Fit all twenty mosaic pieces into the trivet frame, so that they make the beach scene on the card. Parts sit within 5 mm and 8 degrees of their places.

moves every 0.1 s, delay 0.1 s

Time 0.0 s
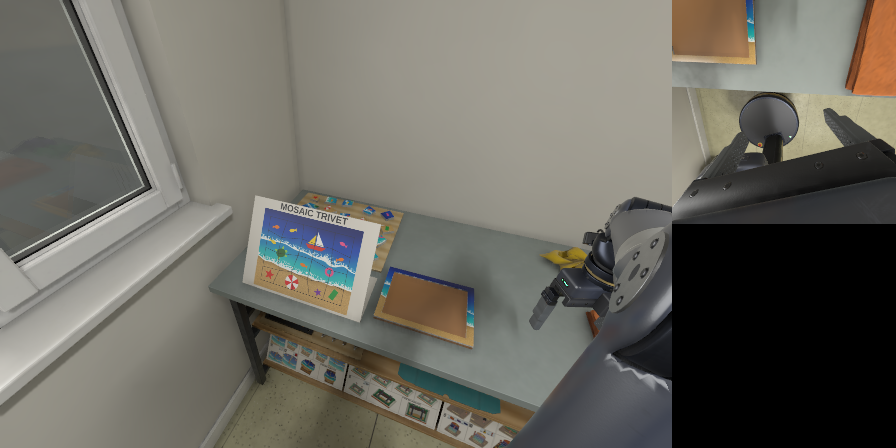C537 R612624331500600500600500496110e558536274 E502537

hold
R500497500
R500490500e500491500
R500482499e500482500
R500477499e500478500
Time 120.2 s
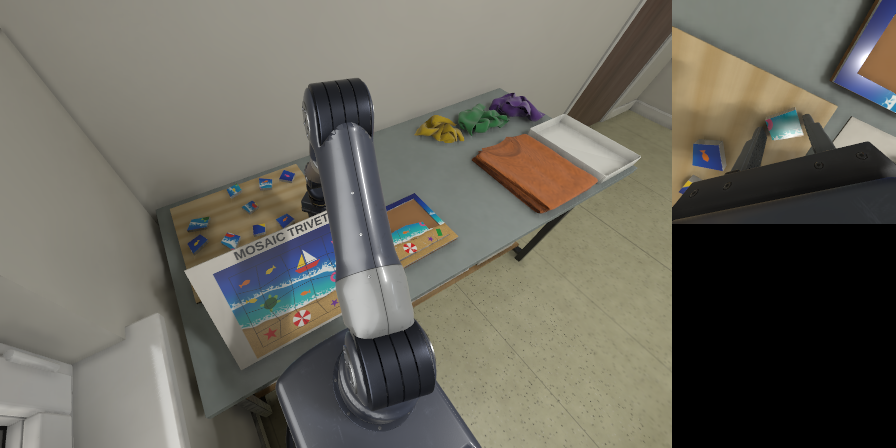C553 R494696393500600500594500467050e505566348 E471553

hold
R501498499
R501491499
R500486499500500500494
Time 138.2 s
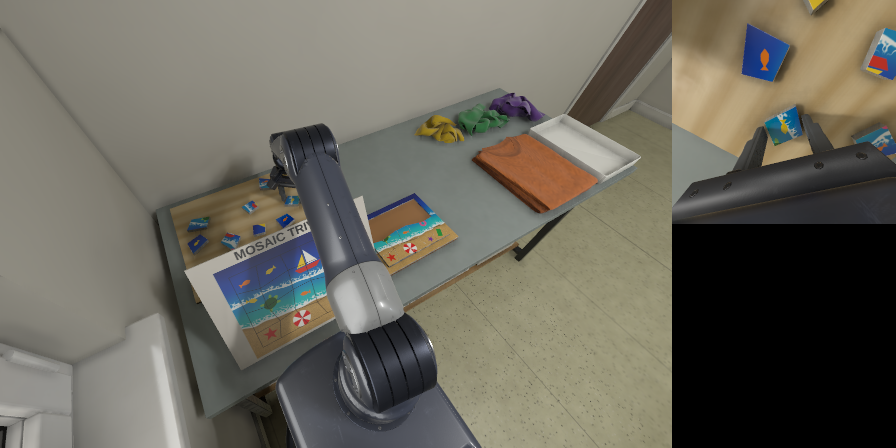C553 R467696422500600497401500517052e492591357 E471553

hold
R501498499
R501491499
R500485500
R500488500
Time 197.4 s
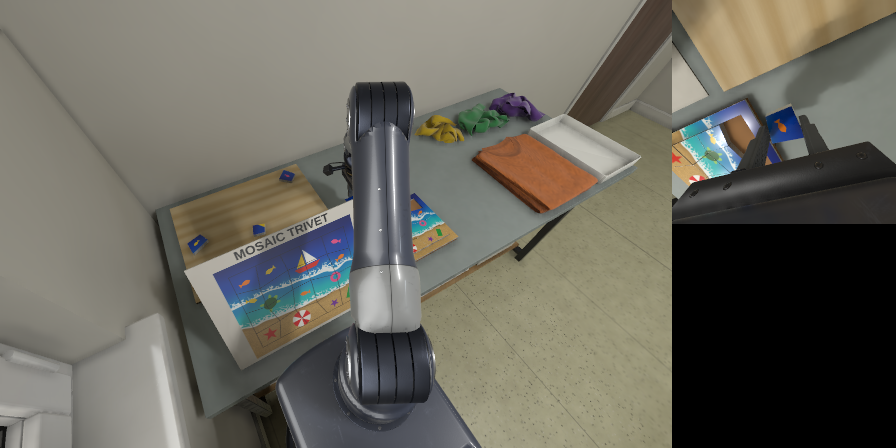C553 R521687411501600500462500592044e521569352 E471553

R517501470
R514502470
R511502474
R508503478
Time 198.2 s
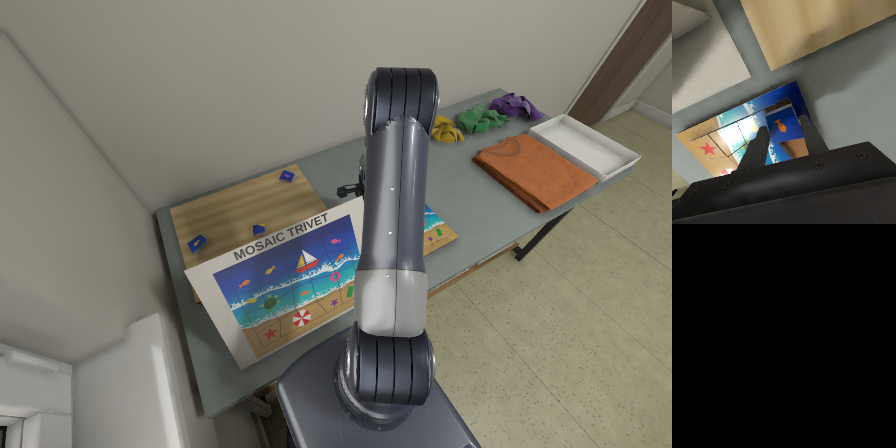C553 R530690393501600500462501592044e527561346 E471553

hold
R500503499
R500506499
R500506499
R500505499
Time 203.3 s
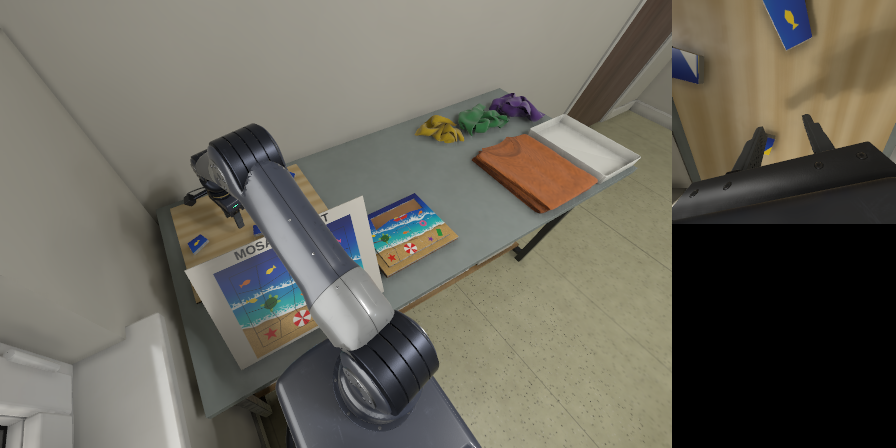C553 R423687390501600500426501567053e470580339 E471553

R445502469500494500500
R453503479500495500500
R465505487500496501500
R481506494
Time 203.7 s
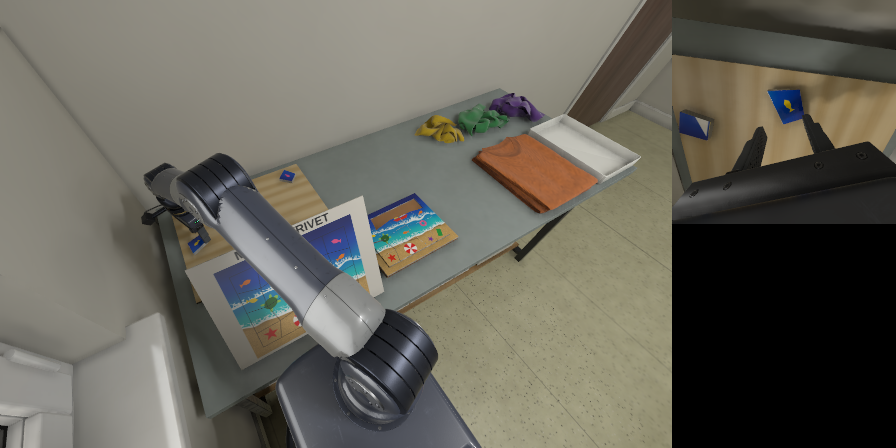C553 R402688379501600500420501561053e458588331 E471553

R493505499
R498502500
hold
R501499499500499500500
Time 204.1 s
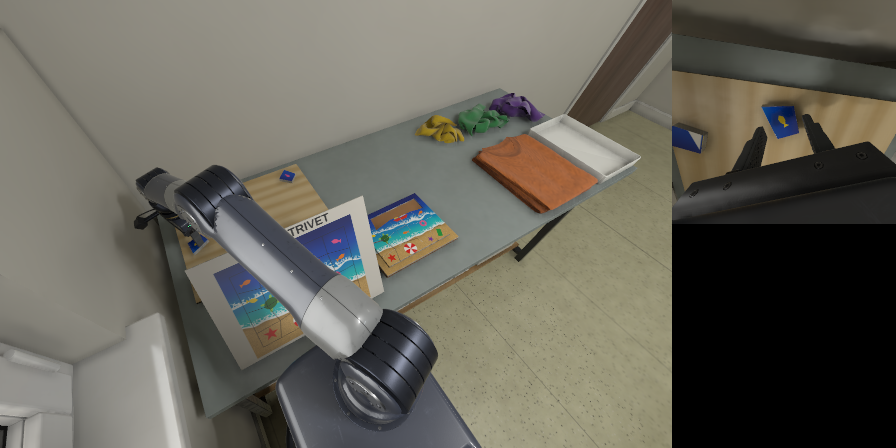C553 R396690378501600500419500559053e455594330 E471553

hold
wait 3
R502498501
hold
hold
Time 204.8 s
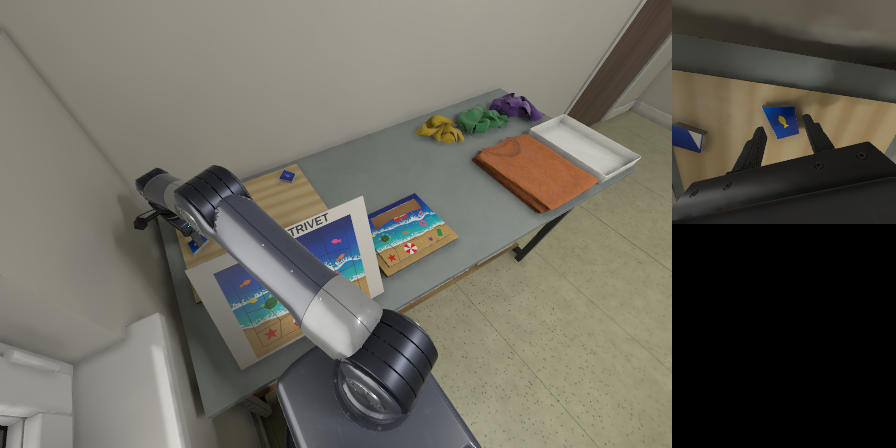C553 R396690378501600500419501559053e455594330 E471553

hold
R502506499
R502512498
R501513498
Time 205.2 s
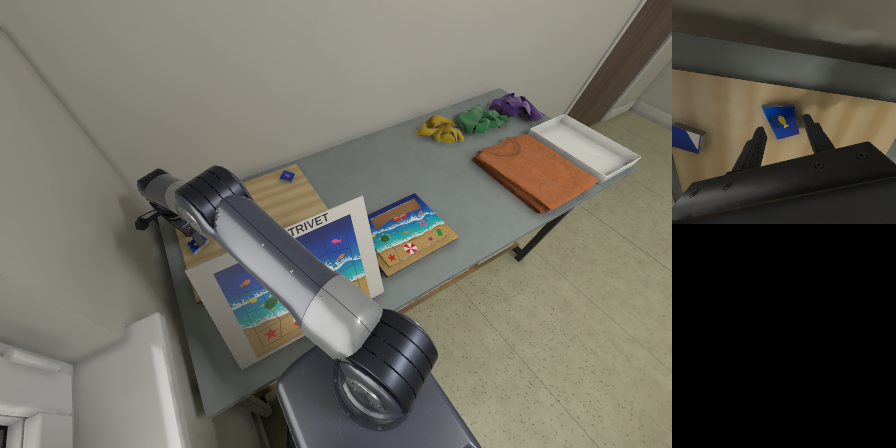C553 R396692378501600500419501559053e455594331 E471553

R501510499
R501505500
hold
R501499500
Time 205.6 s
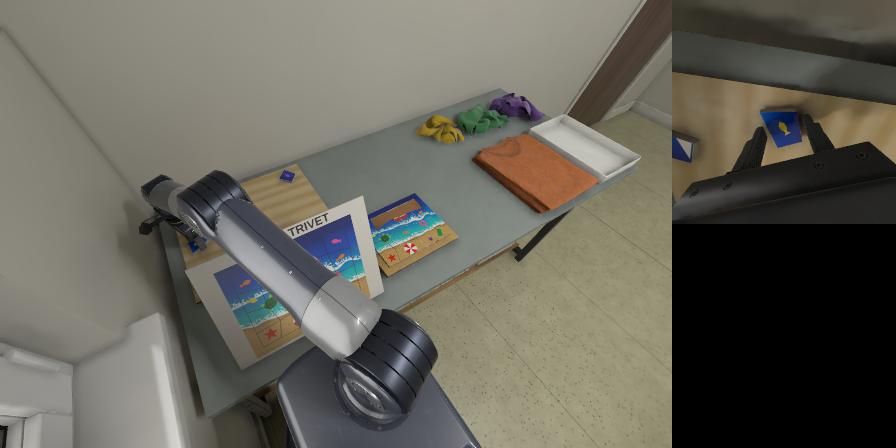C553 R396696378501600500419501559053e454597331 E471553

R501499499500500500484
hold
hold
R501499500
R501498500
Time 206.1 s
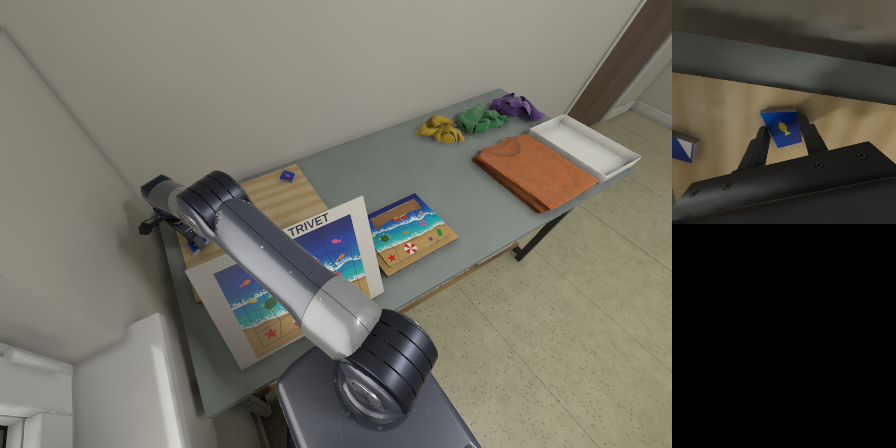C553 R396696377501600500419501559043e454597331 E471553

R501491500
R501485500
R501488500
hold
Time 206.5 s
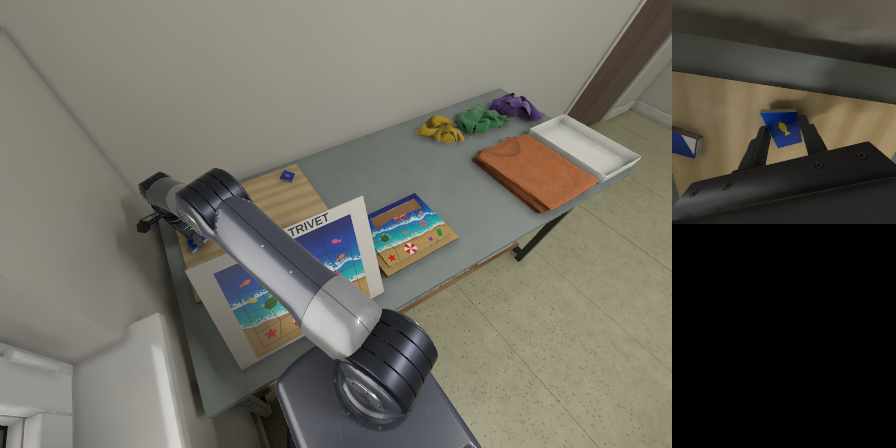C553 R396693378501600500419501559043e454595331 E471553

hold
R504495501
R509491505500501501500
R520491513500502501500
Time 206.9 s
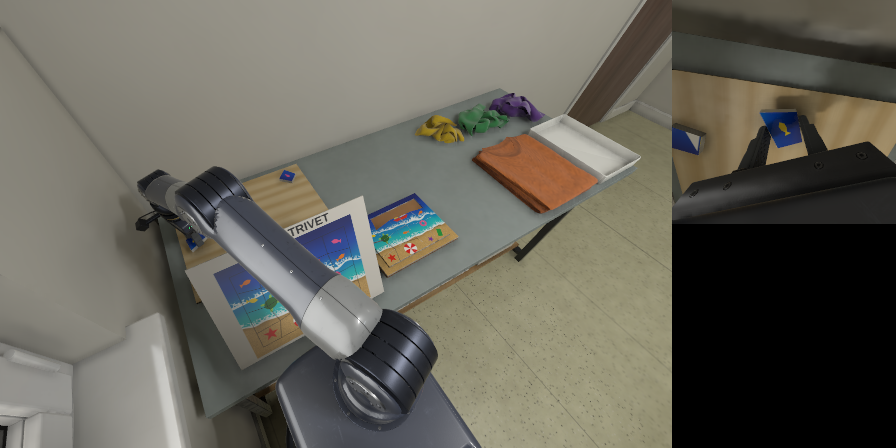C553 R397691378501600500419501559043e455594331 E471553

R533494521500502500500
R545495527500503500500
R554495531500504500500
R558495531500504500500
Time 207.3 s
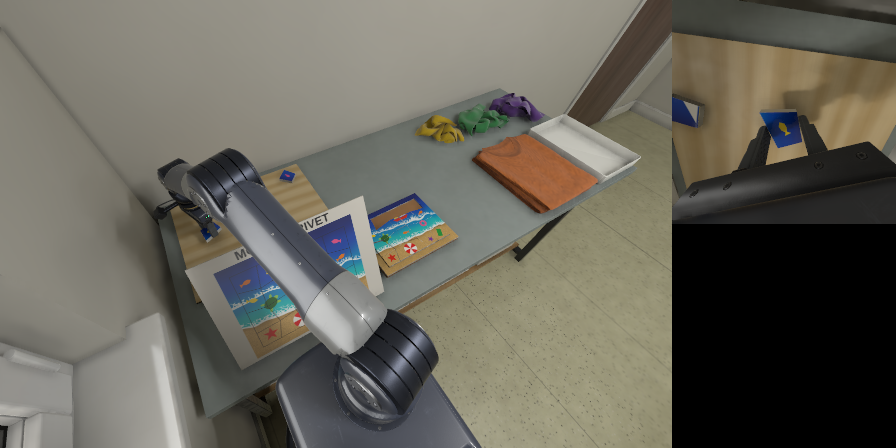C553 R410689386500600500421500561043e462587335 E471553

R559495528500504499500
R562496526500505499500
R562497523500505500500
R562497520500504500500
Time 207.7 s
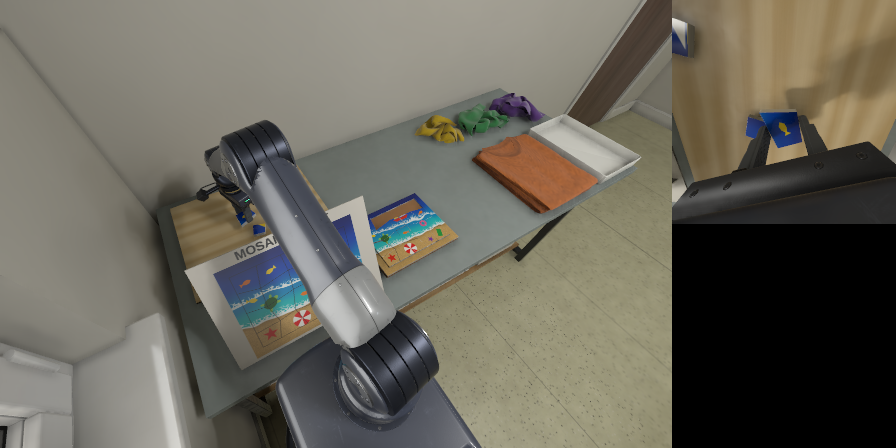C553 R435687399501600500425501567043e475580343 E471553

R564497517500504499500
R564498513500504499500
R566498511500504500500
R566499507500504500500
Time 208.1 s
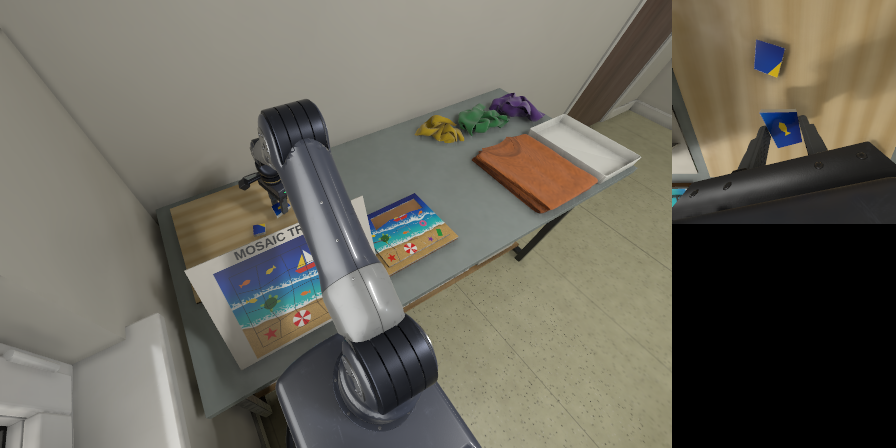C553 R463686406501600500430501571043e490574348 E471553

R565499504501504500500
R566499500500504499500
R567499497500505499500
R565500494500505499500
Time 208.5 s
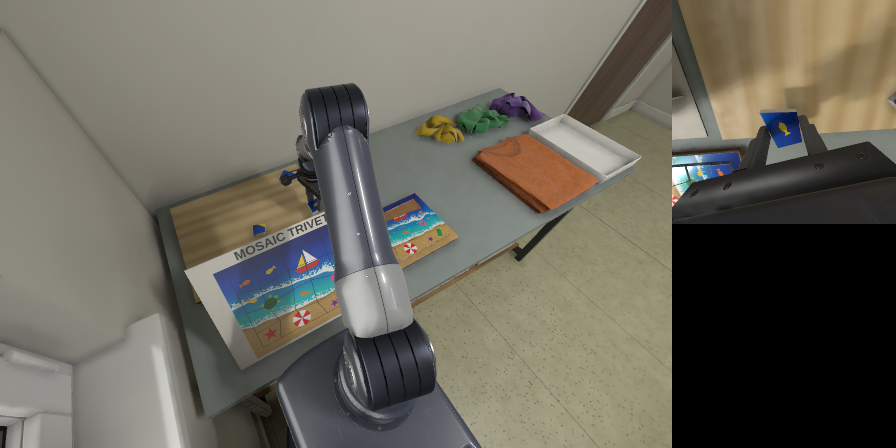C553 R492686408500600500434500576043e505569350 E471553

R566500491500504500500
R565501488500504500500
R563502486500504499500
R554503485500503499500
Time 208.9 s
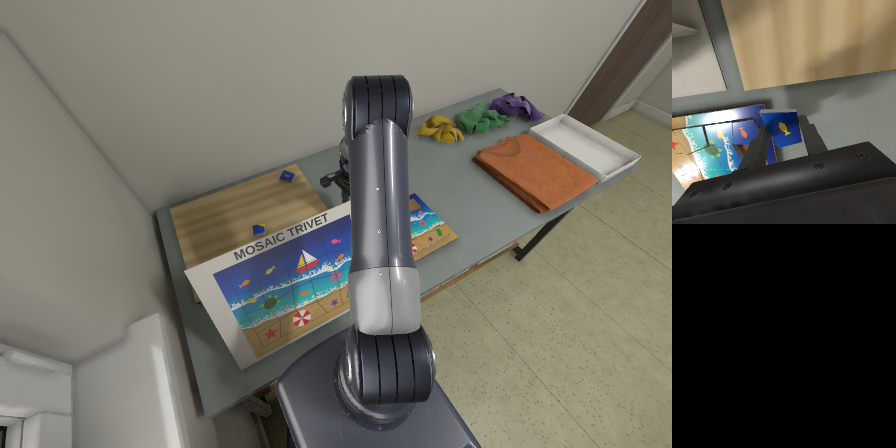C553 R520687405500600500440500580043e521565349 E471553

R542503487500503500500
R528505491
R514506496
R504504498
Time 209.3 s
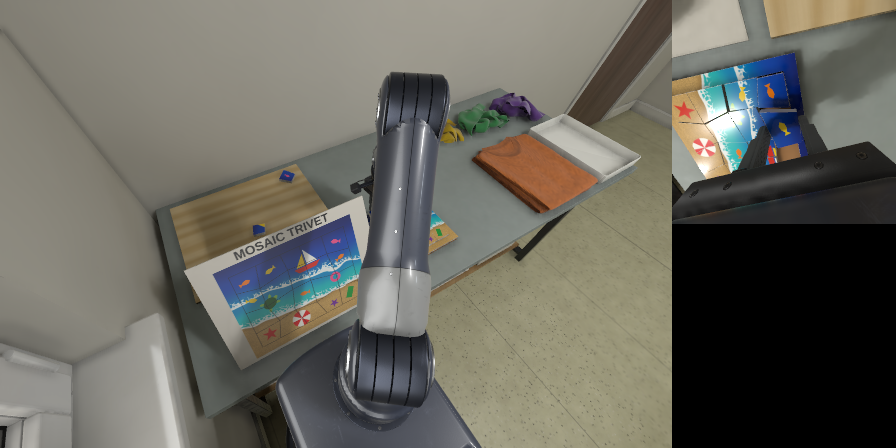C553 R539689400500600500443500582043e532564348 E471553

hold
hold
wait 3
R499500499
hold
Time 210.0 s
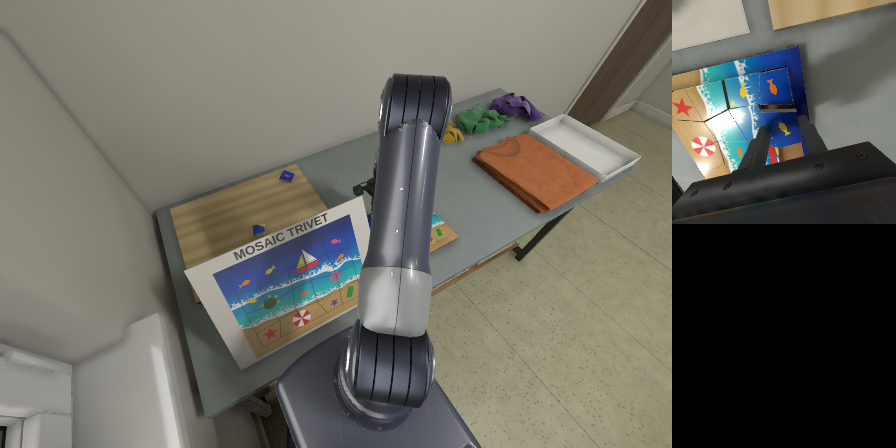C553 R540690399500600500443500582043e533565348 E471553

hold
hold
R500502498
R500505498
R500506499
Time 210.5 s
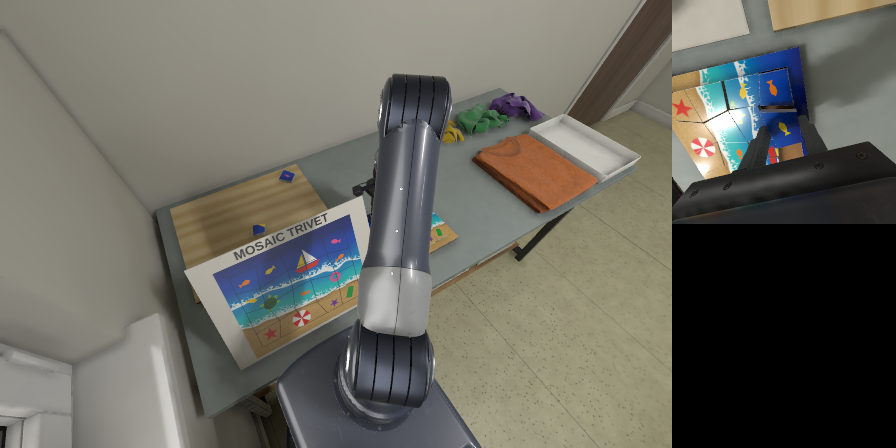C553 R540690399500600500443500582043e533565349 E471553

R500505499
R499503497
R499501496
R499502497
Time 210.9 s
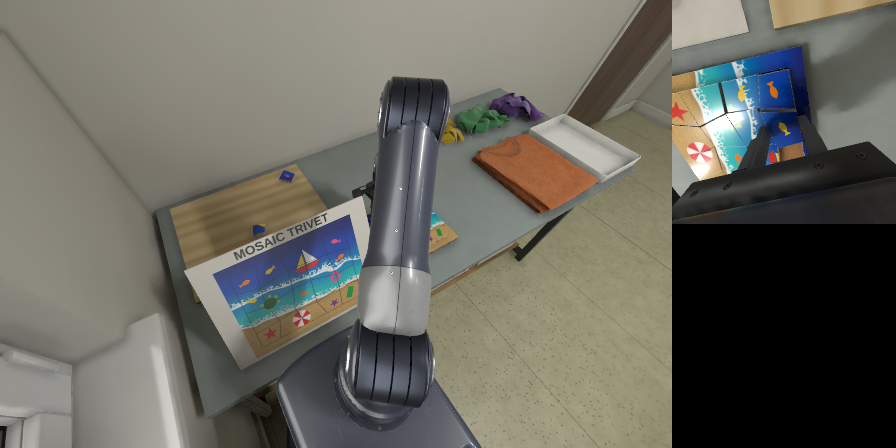C553 R539693399500600500443500582043e533566350 E471553

R500503498
R500502499
hold
hold
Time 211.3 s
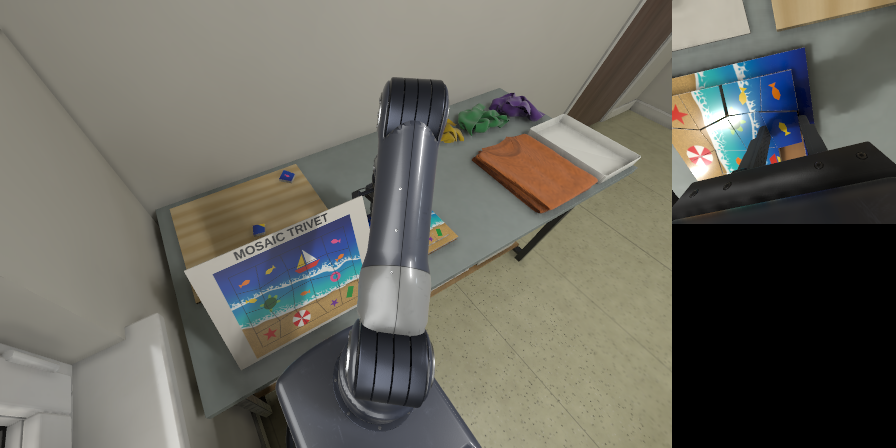C553 R539694398500600500443500582043e533567350 E471553

R500500499500500500515
R500500499500500500504
hold
hold
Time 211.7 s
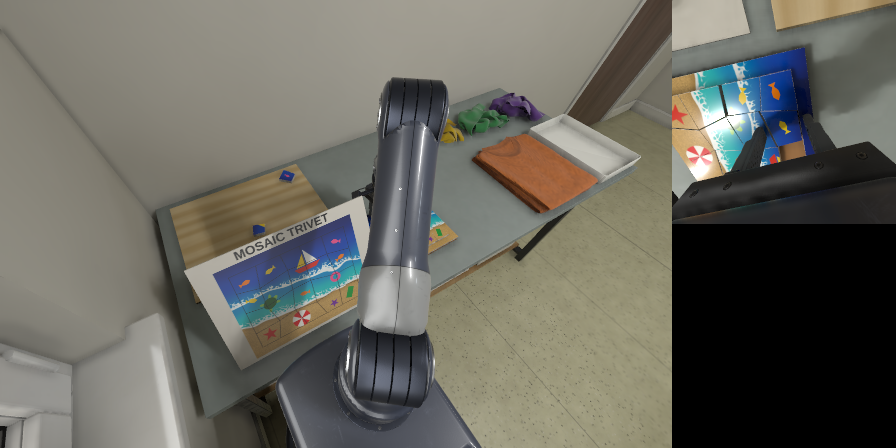C553 R539694398500600499443501582050e533567350 E471553

hold
hold
R500495499
R500488499
R498484500501499500505
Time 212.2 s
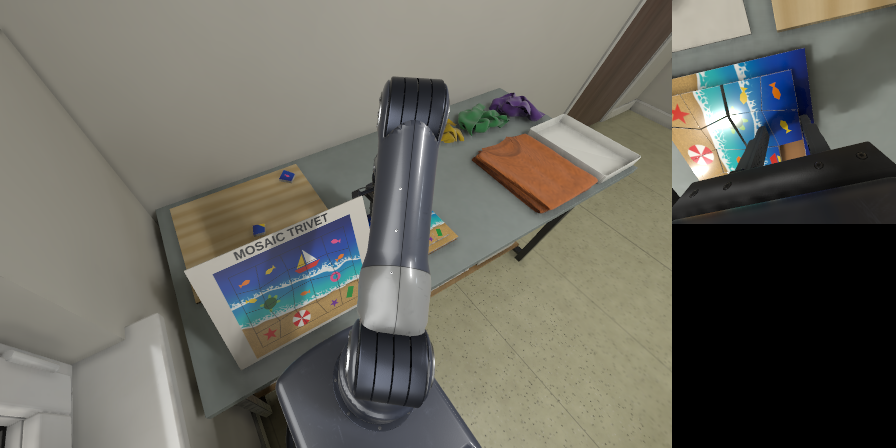C553 R539693398500600499443501582047e533566350 E471553

R495486502500498500500
R485489505500495500500
R470492509500490500497
R454494510500484500500
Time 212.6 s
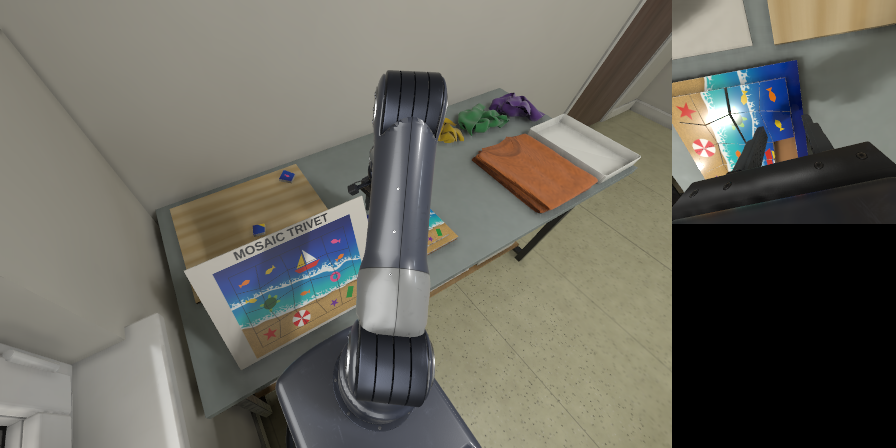C553 R536688399500600500440500580052e530563348 E471553

R440496510500480500500
R434497507500478500500
R431497502500477500500
R431498497500477500500
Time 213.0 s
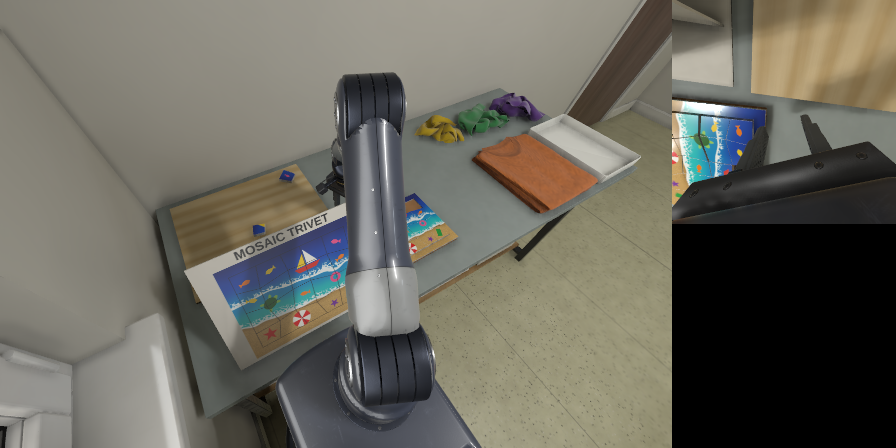C553 R512686404501600500420501560049e516564348 E471553

R431499493500477501500
R430500489500477501500
R431500486501477501500
R433500483500477501500
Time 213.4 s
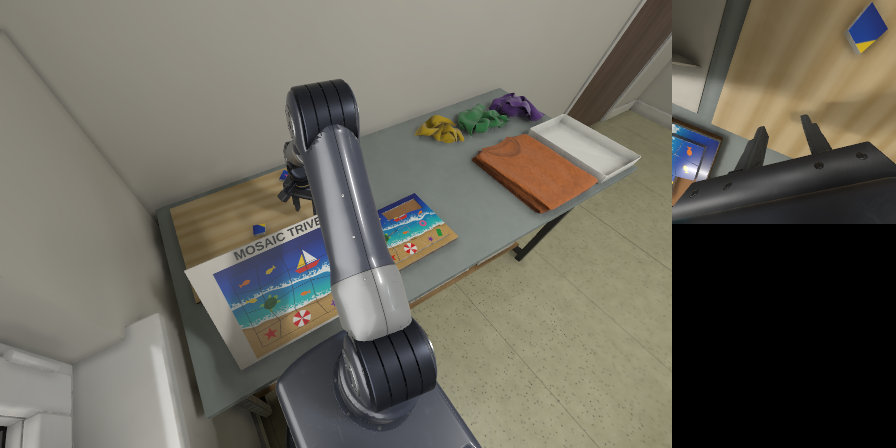C553 R478686401501600500403501524049e499566346 E471553

R433501481500477500500
R441503482500480500500
R450504484500483501500
R464505488500487501500
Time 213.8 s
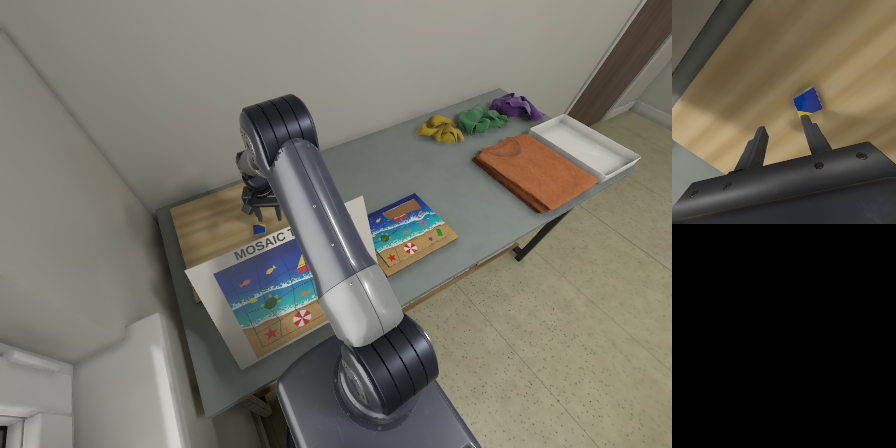C553 R453687394501600500400501495049e484570342 E471553

R481507493500493501500
R493507497
hold
hold
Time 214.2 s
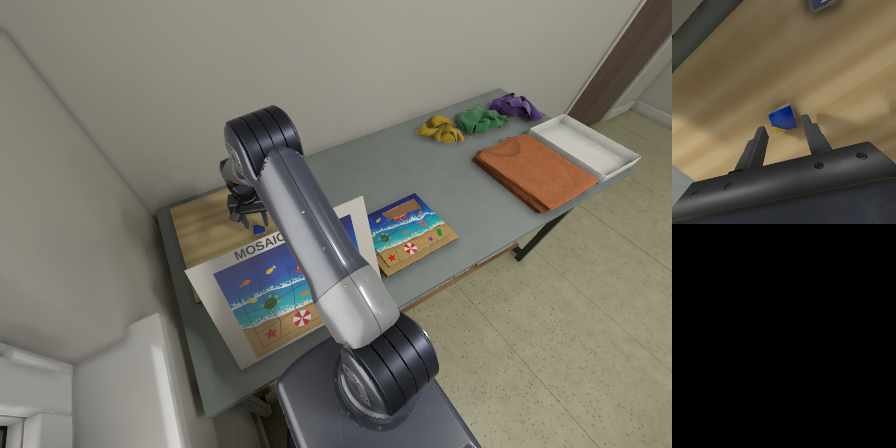C553 R442690391501600500402501482049e477573340 E471553

hold
hold
R501499500500499500500
R502499500
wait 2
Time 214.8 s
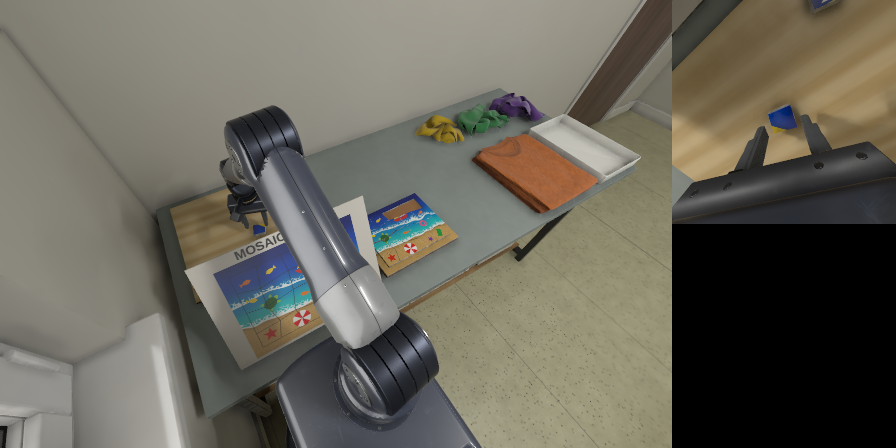C553 R442690391500600500402500482049e477573340 E471553

R501499500
hold
R501501500
R501506499
R502512499500501500500
R502513499
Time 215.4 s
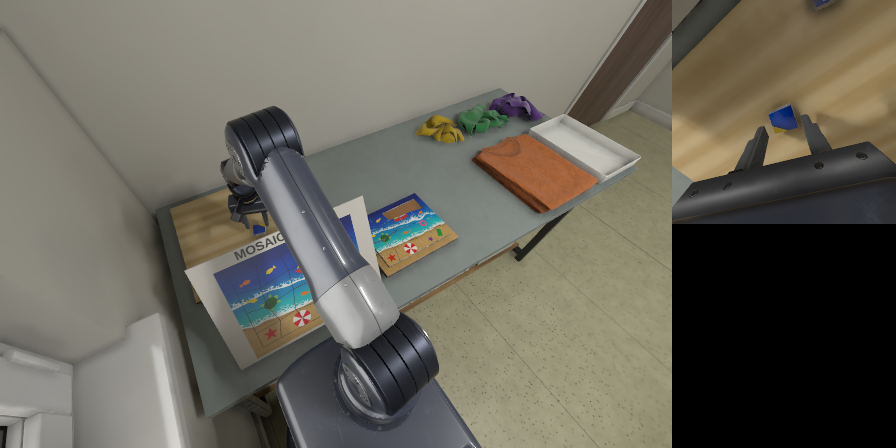C553 R442691391500600500402500482049e477574341 E471553

R501510499
hold
R501501499
R501500500500500500484
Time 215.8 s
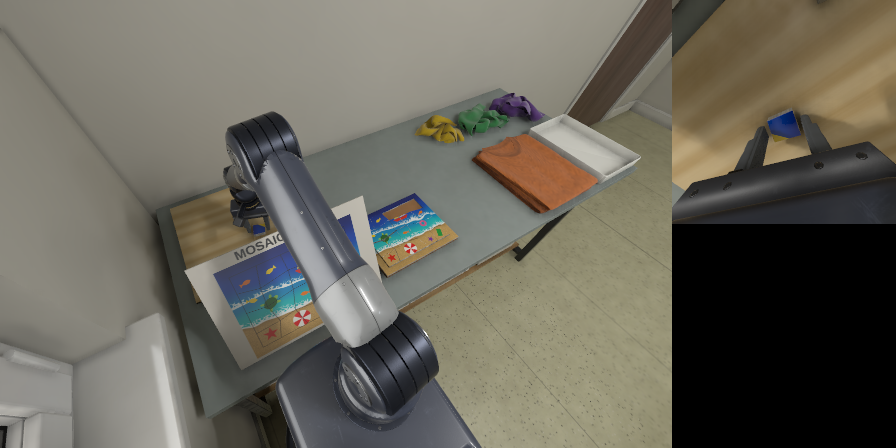C553 R443695391501600500402501483049e476577342 E471553

hold
hold
hold
R501497499
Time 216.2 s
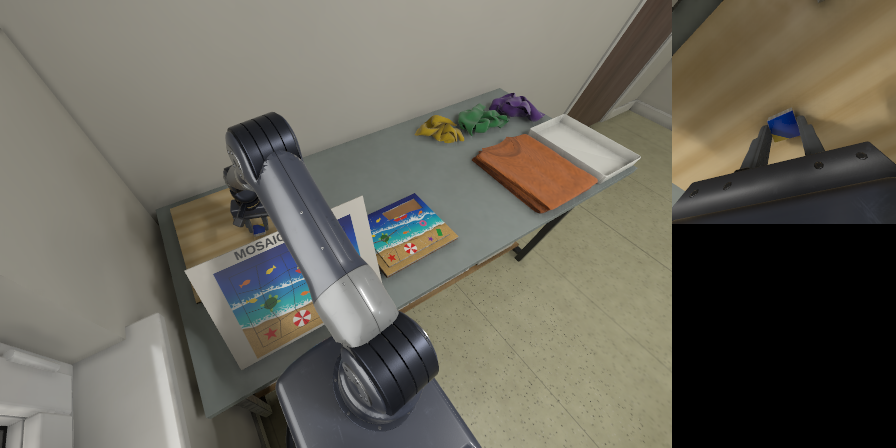C553 R443696391501600500402501483038e476577342 E471553

R501491499
R500486499
R500489499
R501495500
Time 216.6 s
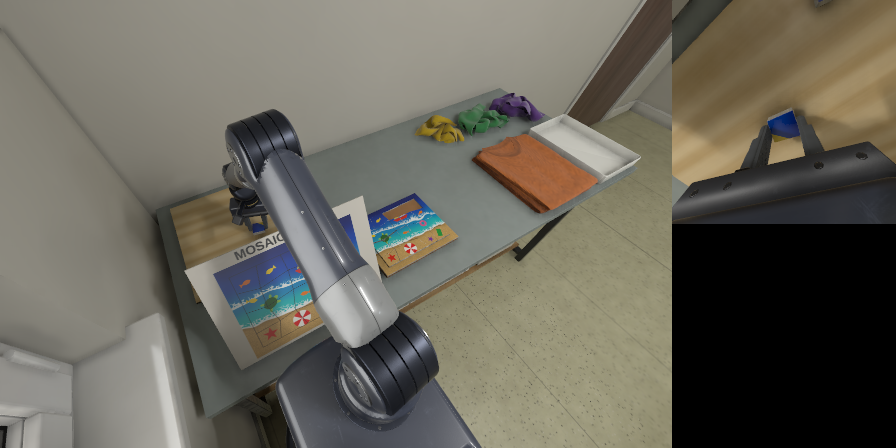C553 R443693391501600500402501483038e477575341 E471553

hold
hold
R504495500501501500500
R509490502501503500500
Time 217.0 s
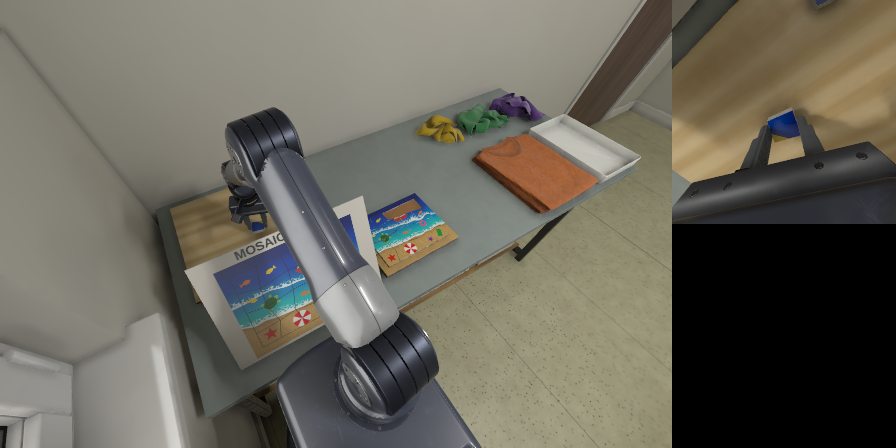C553 R443692391501600500402501483038e477575341 E471553

R523490507500508501500
R537493512500513501500
R551495515500517500500
R560495517500520500500
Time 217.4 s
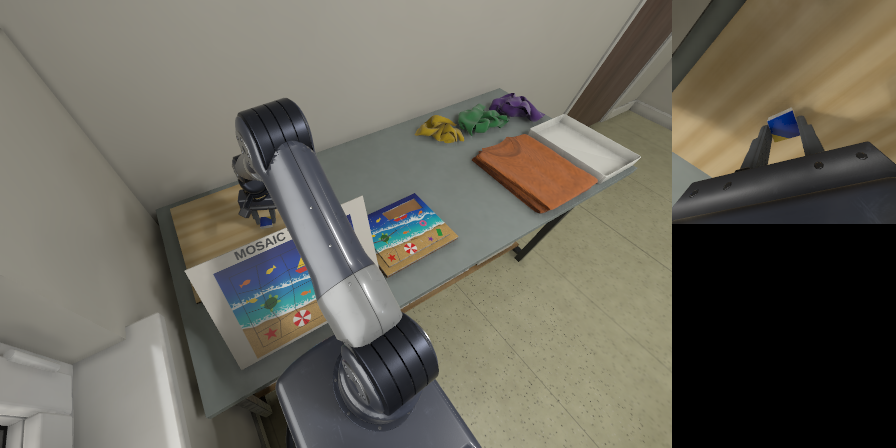C553 R452688394500600501400500494038e483571342 E471553

R566495517500522500500
R567496515500523499500
R565497513500522499500
R565498511500522500500
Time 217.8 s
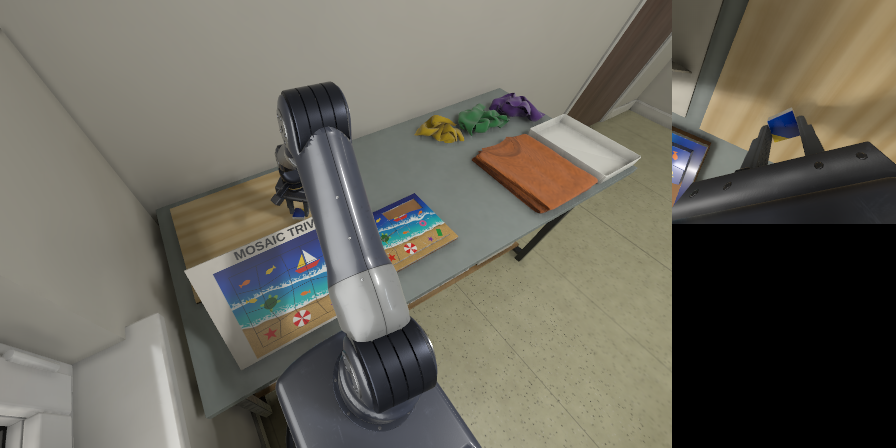C553 R479687401500600500404500527038e498566346 E471553

R567498509500522500500
R567498508500522500500
R567499505500523499500
R565500503500522499500
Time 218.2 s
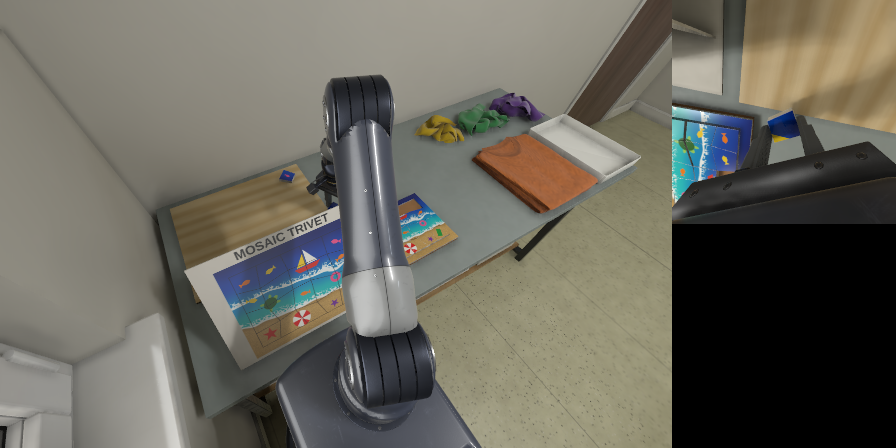C553 R508686405500600500418500557038e514565349 E471553

R567501502500522499500
R564501500500521500500
R555502499500518500500
R545503498500515499500
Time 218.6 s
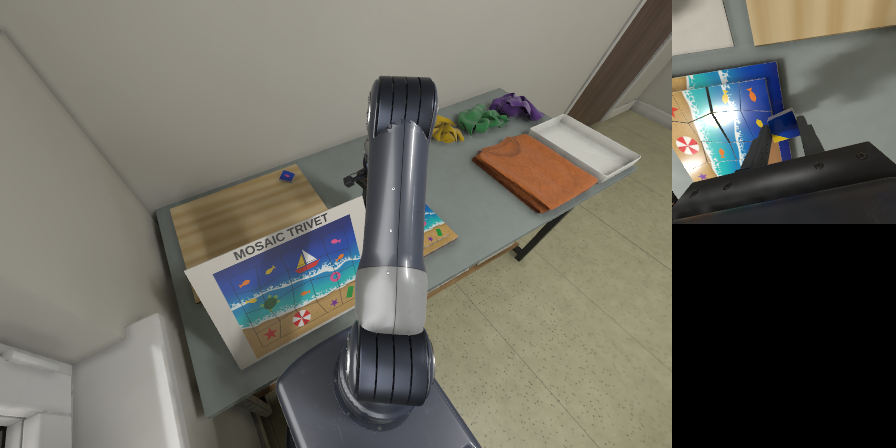C553 R536687406500600500441500581038e530566350 E471553

R527506498500509499500
R514508498500505500500
R505505499
hold
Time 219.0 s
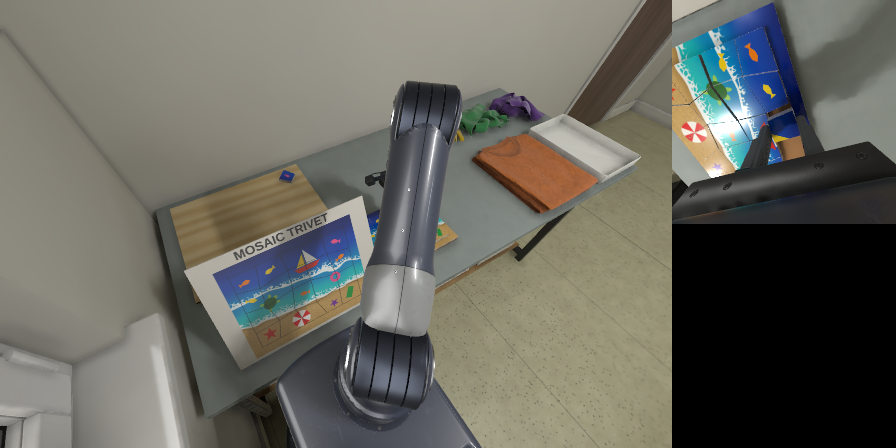C553 R550690406500600499455501589038e538569350 E471553

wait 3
R499500499
R498500499
hold
hold
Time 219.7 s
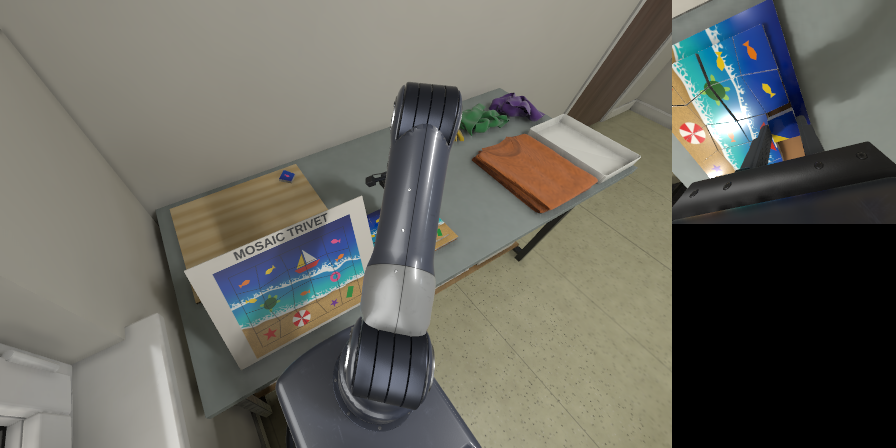C553 R550690406500600499455501589038e538569351 E471553

hold
R500501499
R500504499
R500506499
R500505498
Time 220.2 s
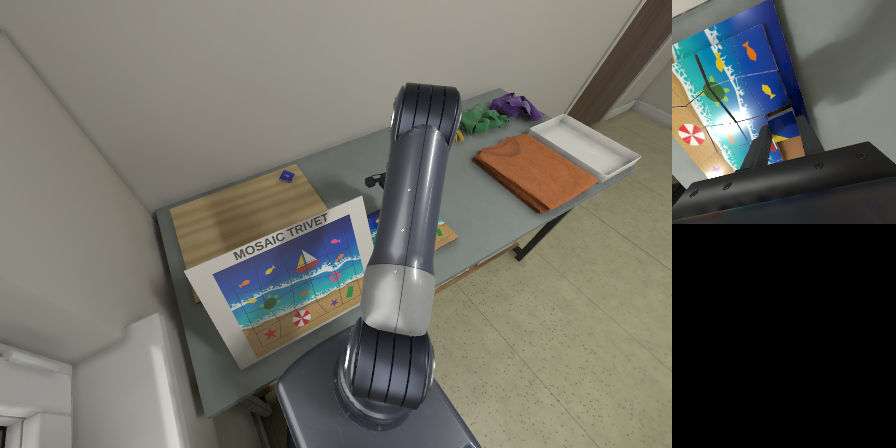C553 R550691406500600499455501589038e538569351 E471553

R500503497
R500501496
R500502497
R500503499
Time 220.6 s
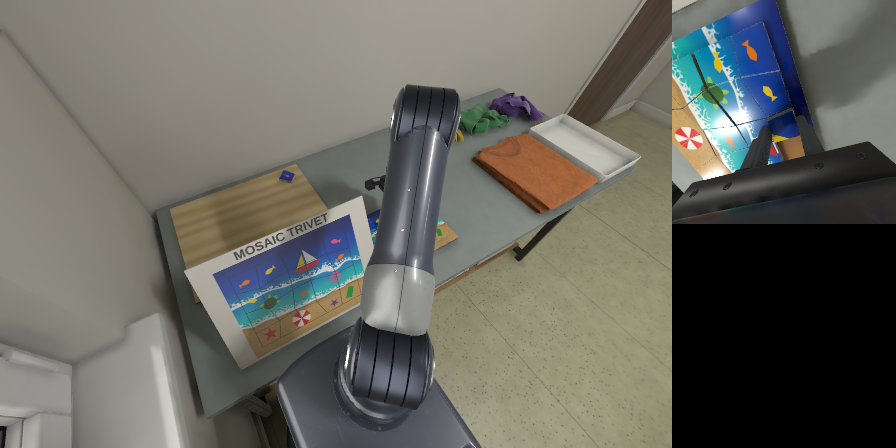C553 R550693405500600499455501589038e538570351 E471553

hold
hold
hold
R500499499500499500514
R500500499500499500504
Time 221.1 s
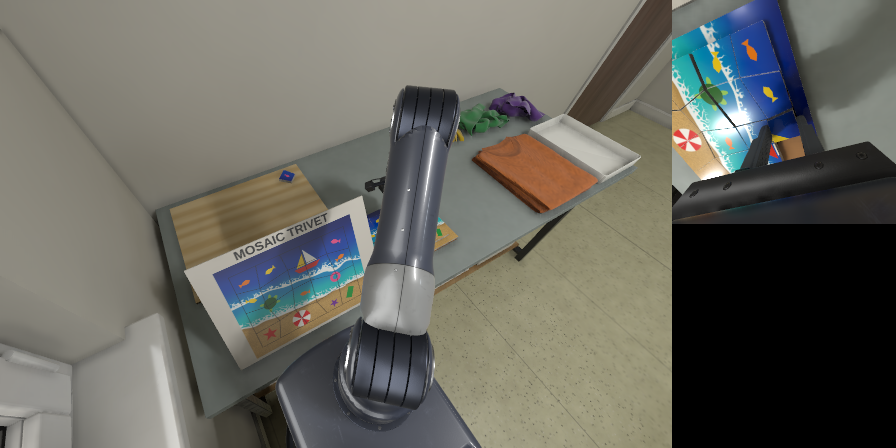C553 R550694405500600499455501589038e538571352 E471553

hold
hold
hold
hold
